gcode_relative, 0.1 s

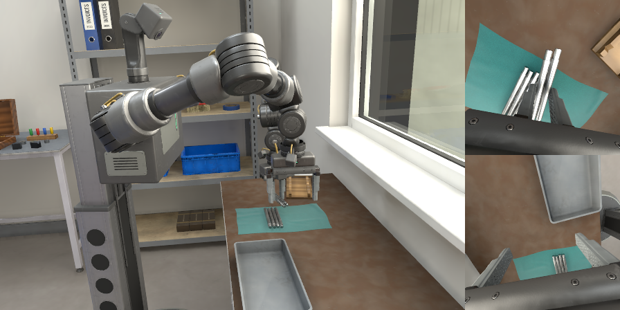R 506 -185 165, 0 0 -100, -99 -12 0, 110. L 468 72 58, 0 1 -100, 92 39 0, 23. Base. Camera 447 -1153 581, -10 95 -29, 99 9 -5

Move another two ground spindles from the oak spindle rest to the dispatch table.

T2 G91 G1 X-5.4 Y-15.1 Z-2.5 A0.1 B0.0 C-3.7 S0.0
